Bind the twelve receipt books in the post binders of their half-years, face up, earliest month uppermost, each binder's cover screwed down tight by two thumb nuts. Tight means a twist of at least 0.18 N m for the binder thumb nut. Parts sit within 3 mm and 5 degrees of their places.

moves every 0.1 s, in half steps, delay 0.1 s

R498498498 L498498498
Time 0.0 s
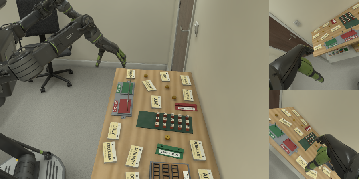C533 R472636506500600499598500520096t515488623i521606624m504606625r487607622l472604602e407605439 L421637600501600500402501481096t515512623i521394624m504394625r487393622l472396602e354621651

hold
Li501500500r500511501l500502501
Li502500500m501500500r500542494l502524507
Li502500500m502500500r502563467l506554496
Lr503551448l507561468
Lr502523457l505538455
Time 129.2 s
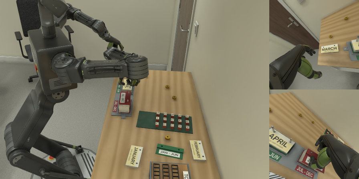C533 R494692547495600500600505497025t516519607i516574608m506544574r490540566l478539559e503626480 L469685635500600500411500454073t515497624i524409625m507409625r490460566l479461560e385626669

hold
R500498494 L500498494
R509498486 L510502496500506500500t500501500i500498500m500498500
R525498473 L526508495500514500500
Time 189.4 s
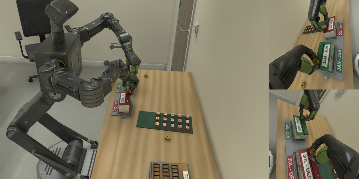C533 R495697544500600500571500571017t513529625i524559625m506562624r490543556l478542551e459642453 L498697592500600500442500581017t515470624i523437626m507439625r490457556l478458551e453643681

R498504498498562502500t504520495i498491497m500491497e526486533 L498504500500564502500t501481494i499511497m499508497
R498504500498576502500t504521493i498489496m500490496 L498502498500576500500t501480493i499512496m499509496e527528483
R498504500498584502500t504522493 L498504500500584500500i498512496
R498504500498592500500 L498504500500592500500
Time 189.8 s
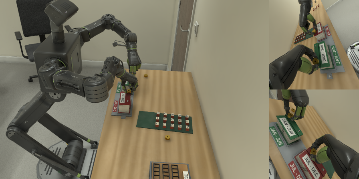C533 R495697544500600500594500535017t513529624i523559625m507562624r490543556l478542551e464640459 L498697592500600500480500598017t516470624i524437626m506439624r490457556l478458551e456646679

R500504498498598500500t505522493m499489496e551488592 L498502498500598500500t500480493
R498504498498598500500e545486594 L498502500500598502500
R498504498498598502500e529456599 L498502500500598502500
R498506498498598502500e513428601 L498502498500600500500
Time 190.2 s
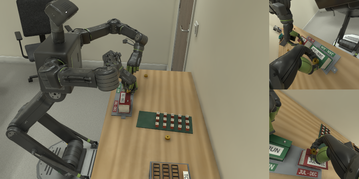C533 R495697544500600501595500468016t513529624i523559625m507562624r490543556l478542551e473637476 L498697592500600500546500589016t516469624i523436626m505439624r490457556l478458551e466650670

R498504496498600500500e508450590 L498502500500600500500e552496425
R498504496498598500500e506470578 L498502500500598500500e544488424
R500504496498586502500e499470566 L500502500502586500500
R498504498498570500500e496476550 L500502500502570500500
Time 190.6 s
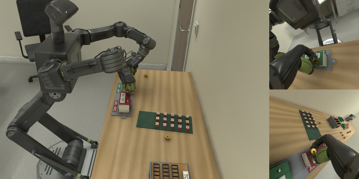C533 R495697544500600500551500414016t513529624i523559625m507562624r490543556l478542551e475626495 L498698592500600499593500536016t515469624i523436626m505439624r490457556l478458551e477650655

R498504498500546500500t506523493 L500502500502546500500
R498504498500520500500
hold
Lt500481494m501509497
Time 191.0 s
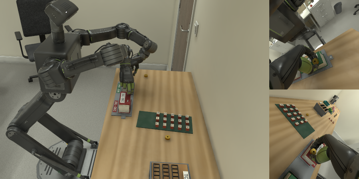C533 R495697543500600500519500402016t513529625i523559625m507562624r490543556l478542551e475623501 L497698591500600500600500503016t515469624i523436626m505439624r490457556l478458551e480649648

Rt505522493m499491496 Lt500482494m500509497
Rt502511497i499495498m499495498 Lt500491498i499506499m500504499
R500502500t500499500i500501500m501500500 Lt501500500i500499500m499500500
R498502500498486500500t500498500i500502500m501502500 L500500502500486502500t501502500i500498500m500498500
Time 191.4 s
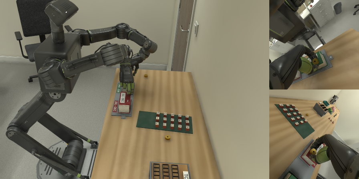C533 R495697543500600500519500402017t514529625i523559625m506562624r490543556l478542551e475623501 L497698591500600500600500502017t515469624i523436626m506438625r490457556l478458551e480649648

R496500502494460498500t500496500i500504500m501504500 L500498502498462506500t500504500i500496500m500496500
R494494502492444496500t501494499i500510500m500509500r500499502l500499502e490478496 L500494502498444510500t500507500i500493500m500493500r500502502l500501502
R492490500492440496500m499508501r500497504l500499503 L498492502496438510500m500493499r500501504l500501503
R494492500494454496500t501498500m499504501r500498506l501498506 L498492500498454506500i500497499r500502507l501502506
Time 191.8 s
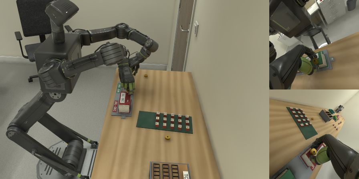C533 R495697544502600496542496409026t514524624i523564625m507567624r490542557l478542551e474621501 L498697592496600499596505526026t515474624i524432626m505433625r490457556l478458551e479650652

Rr500499504l500499504 L498494498498480502500m501498500l500501504
Rt501501500l500500502 Li500501500m501500501r500500504l500500503
R500498496500500500500r500500502l500500502 L498498498500500500500r500500502l500500502
Lr500500502
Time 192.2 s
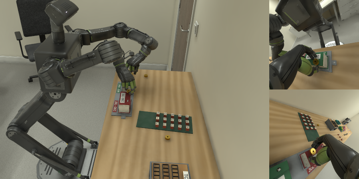C533 R495696544504600494559492420034t515522624i523570625m506571625r490540562l478540556e473619499 L498696592493600496589508545034t515477624i524429625m506429625r490459563l478460557e476651656

Rr500500502
R496496500r500500502l501500501 Lr500500502l501500501
Rr500500502 L498496498r500501501
R498496498500486500500l500500501 L498496498500488500500e494490508
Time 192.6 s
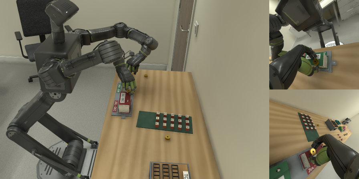C533 R495696544504600494559492420033t515522624i523570625m506571625r490540564l478540558e473619499 L498696592493600496589508545033t515477624i524429626m506429625r490459565l478460558e476651657

R498496496500466500500l500499501 L498496498500466500500l500501501
R496496496500442500500 L496496500500442500500
R496496496502422500500e481490433 L494496500500422500500
R496496496502410500500 L496496500502410500500
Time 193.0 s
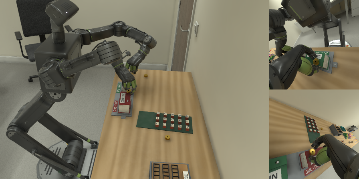C533 R495696544506600494577492436033t515522624i523570625m506571625r490540566l478539559e471618494 L498696592494600495576508565033t515477624i524429626m506429625r490460566l479461560e472650662

R496496496502408500500 L496496498502408500500
R496498494502408500500e461516394 L496498496500408498500e435486561
R496498494502406498500 L496498498500406498500
R498498496502412498500 L496498498500412500500
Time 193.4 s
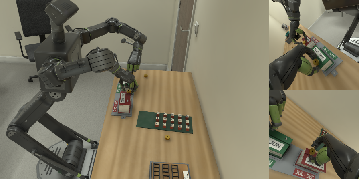C533 R494696544507600500600493497033t515522624i523570625m506571625r490540566l479539559e465618474 L497696592499600493519507598033t515477624i524429626m506429625r490460566l479461560e460649677

R498500496502420500500e454520426 L496498498500420500500e459472526
R500500496502428500500 L496498498500428500500
R500500496502438500500 L496500498498436500500
R502500496502448500500 L498502498498448500500
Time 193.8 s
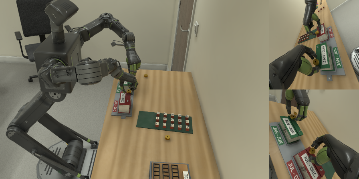C533 R494696543507600504583492555033t515522624i523570625m506571625r490540566l479539559e455622458 L497696592503600494461507592033t515477624i524429626m506429625r490460566l479461560e450643683

R502500498502470500500 L498500498500468500500
R500498500500490498500
hold
R498498500500500500500
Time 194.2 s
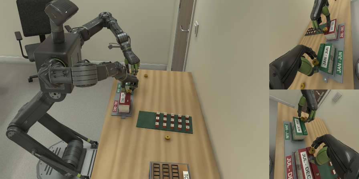C533 R494696543505600506568492573033t515522624i523570625m506571625r490540566l479539559e453622455 L497696592504600494439507579033t515477624i524429626m506429625r490460566l479461560e449642683

hold
hold
hold
hold
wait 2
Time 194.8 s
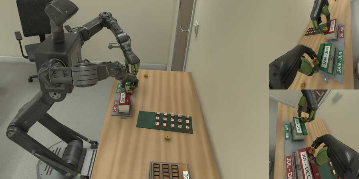C533 R494696543505600506568492573033t515522624i523570625m506571625r490540566l479539559e453622455 L497696592504600494439507579033t515477624i524429626m506429625r490460566l479461560e449642683

R498500498
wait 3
R498496500
R498496500500496500500 L498496500500496500500
R498496498500478500500e498510492 L498496500500478500500e502488496
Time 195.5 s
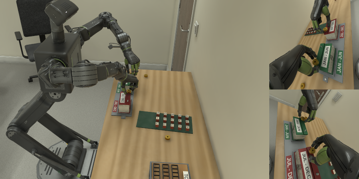C533 R494696543505600506568492573033t515522624i523570625m506571625r490540566l479539559e453622455 L497696592504600494439507579033t515477624i524429626m506429625r490460566l479461560e449642683

R500496498500458500500e499526484 L498496498500458500500
R502496498500450498500e505550480 L498496496500448500500e519498487
R502496500500448498500e513572479 L498496496500448498500
R500496500502446498500e515580483 L498496498500448498500
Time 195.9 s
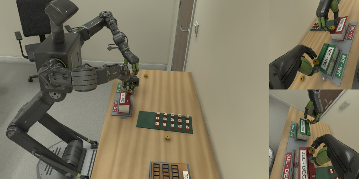C533 R494696543504600506547493588033t515522624i523570625m506571625r490540566l479539559e453628452 L497696592506600495421507561033t515477624i524429626m506429625r490460566l479461560e451641682

R498496500502440500500e522590493 L498496498500440500500
R500500500500424500500 L498498498502422500500
R500502500500408500500 L500498498502408500500
R500498502500402498500 L500498498500402500500e581472396
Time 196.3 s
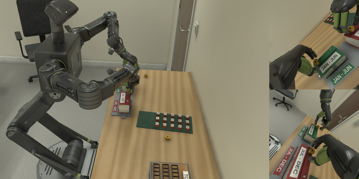C533 R494696543500600507503493600033t515522624i523570625m506571625r490540566l479539559e458645452 L497696592508600498402508519033t515477624i524429626m506429625r490460566l479461560e461638674

R500498502500400498500 L500498498500400500500e573472388
R498498504500400498500 L498498498502402500500e552448381
R496500504500402500500 L496500498502402502500e528420380
R496500502500402498500 L498498500502400500500e508412383
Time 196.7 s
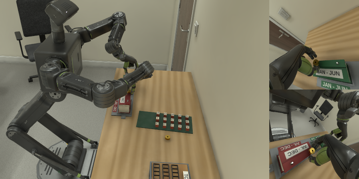C533 R495696543495600506436492576033t515522624i523570625m506571625r490540566l479539559e470651466 L497696591507600503413508451033t515477624i524429626m506429625r490460566l479461560e475631651

R498502500498408498500e538492590 L500498500502406500500e499432400
R498502500498424498500 L500500500502424500500e499462430
R498500502498448498500 L500500500500448500500e500482458
R498500502498474498500 L498500502500474500500
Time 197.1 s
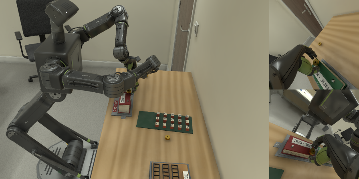C533 R495696543492600503403492522033t515522624i523570625m506571625r490540566l479539559e478651484 L497696591503600508462508408033t515477624i524429626m506429625r490460566l479461560e476617631

L498498500
hold
hold
R496500500500504500500t500508500i500492500m500490500 L496500500498504500500t500491500i500510500m500510500
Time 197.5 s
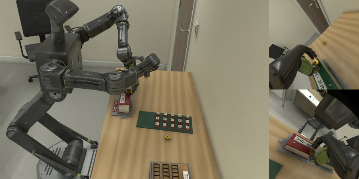C533 R495696543492600501401492510033t515522624i523570625m506571625r490540566l479539559e479650487 L497696591502600508473508404033t515477624i524429626m506429625r490460566l479461560e476616628

R494500500500512500500t500511500i500490500m500488500 L494500498498512500500t500489500i500512500m500512500
R494500500500530500500t500511501i500490501m500492500 L496500500500530500500t500489500i500507499m500508499
R496498500500552500500t500499500i500499500m500499499 L498498500500552500500t500501500m500502499
R498500500500576500500t501507498i499499499m500497498e475500431 L496500500500576500500t500493497i499505498m500505497r500500499l500500499e482486545
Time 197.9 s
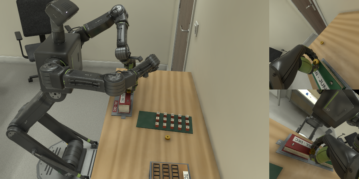C533 R494696544493600501402493521019t515528625i524563626m506562626r490540566l479539559e478651484 L497697591503600507463508407019t515471625i524438626m506437626r490460566l479461560e476616630

R500500500500596500500t503516494i499495497m500493496r500500497l501500498 L496500502500596500500t501485494i499509497m499508496r500500497l501500497
R500498498500606500500t504522492i499492497m499491496e449496402 L496498502500606500500t501479493i498510497m499510496
R498498498502608500500t504520493i499491497m499491496r500500497l501500497 L496498502500606500500r500500497l501499497e457508608
R498496498502608500500t504520494i498490497m499490497r500500497 L498498504498606500500r500500497l501499497
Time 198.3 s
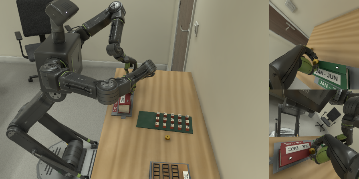C533 R495697544495600505435493576017t514530624i524563625m506561625r490540564l479539558e471651467 L497697591507600504414508449017t516470624i524439625m506438625r490460563l479461557e470614644

R498496500502606500500i498489497r500500497l501500497e441466431 L498498504498604500500t500481494r500500497e432532625
R498496500502592500500r500500497e450448452 L498498504498592500500r500500497l500500498
R498496500502578500500 L498498504498578500500
R498496500500568500500r500501497l500500498 L500500504498570500500t499481494i499510497m500510496r500499497l500500498
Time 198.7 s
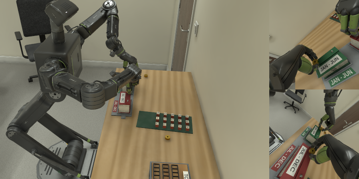C533 R495697544500600507504493600017t515530624i523563625m506560625r490540560l480539555e459643452 L497697591507600498402507521017t516469624i523438625m506437625r491460560l479460554e458619667

R496496500500560500500e482444499 L500500502500560500500e462508534
R496496500500550500500 L500498502500550500500e473488513
R496496500500546502500t502520493r499501498l500501499e496474506 L500498502498546500500r499499499l500499499
R496498500500546502500e504504502 L500500504498544500500
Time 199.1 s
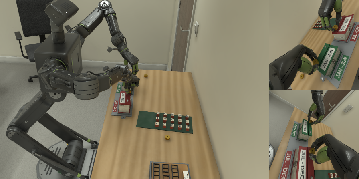C533 R495697544504600506547493588016t515530624i523563625m506560625r491541558l479539553e454632451 L497697592506600496421507562017t516470624i524439625m506437625r491459557l479460552e450621675

R496498500500546500500e510524500 L502498504500544500500t499482494i499509497r499499499e494500504
R496496500500546500500r500502499l500501499e514532503 L502498502500544500500r500498499l500499499e503532516
R498498502500546500500e520534509 L502500502500546498500t499481493i498509497e509562526
R498498502500546500500e525530515 L500500502500546498500e513572523
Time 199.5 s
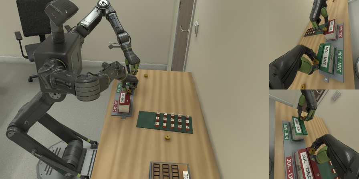C533 R495697543506600505573492568016t515530624i524563625m506560625r490542556l479540552e456636452 L497697592504600494445507583017t516470624i524439625m506437625r490458556l478459551e448622677

R498496502500546500500 L500498502500546500500e517568515
R498498500500556502500 L500500500500556502500e526574507
R498498500498574502500 L500500500500576500500e542574490
R498498502498590500500 L500500502498592500500
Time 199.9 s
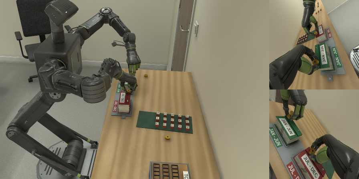C533 R495697543507600503593492537016t514530624i523562625m506560625r490543556l478541551e461639457 L497697592502600493478507597017t516470624i524439625m506438625r490457556l478458551e452636680

R498498500498600500500e559472611 L500500500500600502500
R498500500498606502500e552466622 L500498498500606502500
R498500500498608502500e532440629 L500498498500608500500
R498498498498610500500e516438621 L500498496500610500500
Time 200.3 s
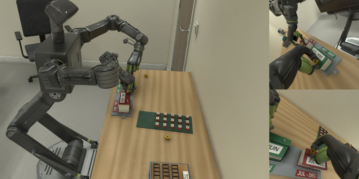C533 R495697543507600498595493469016t514530624i523562625m506560625r490543556l478541551e473634478 L497697592496600493547508588017t516470624i524439625m506437625r490457556l478458551e465644671

R498498496496610500500e503448608 L498498496500610500500
R498498496498604500500e496458592 L498498494502604500500t498481494e552500409
R500498496498586500500e491462571 L498498494502584500500
R500498496500562502500e492476546 L498498494502560500500
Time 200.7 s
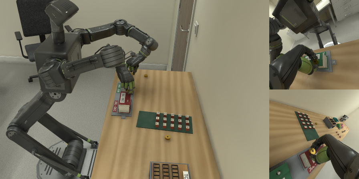C533 R494697544504600493546492411016t514530624i523562625m506560625r490543556l478541551e475623500 L497697592493600496595508530017t515470624i524439625m506437625r490457556l478458551e478645652

R498498496500534502500t505521493l500501500 L498498496502532500500
L498498496502512500500
hold
hold
